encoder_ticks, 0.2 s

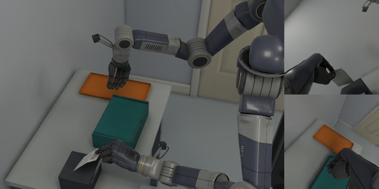R joints -8 44 -19 64 2 -100 115, 589 -57 167, 17 50 -85, 8 -87 -49, 0, tips 14 39 124, 22 48 125, 4 49 125, -13 51 122, -28 53 109. L joints 95 45 -135 86 -106 -50 148, 510 282 172, 88 1 -47, -47 0 -88, 0, tips 15 -41 124, 17 -50 125, 6 -44 63, -10 -42 56, -22 -42 51. Torso joints 652. Base. Camera 184 1006 1121, 19 -72 -66, -96 -26 1
1956,2551,1836,2777,2075,916,3353,0,14,39,124,22,48,125,4,49,125,-13,51,122,-28,53,109,3125,2558,511,3032,845,1478,3733,0,15,-41,124,17,-50,125,6,-44,63,-10,-42,56,-22,-42,51,652,0,0,2048

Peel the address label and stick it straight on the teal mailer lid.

1956,2552,1837,2777,2076,915,3353,1,14,43,123,22,50,125,4,48,124,-13,51,122,-28,54,109,3112,2536,494,3050,874,1463,3675,0,20,-60,116,21,-31,116,6,-45,63,-10,-43,55,-21,-41,51,651,0,0,2048
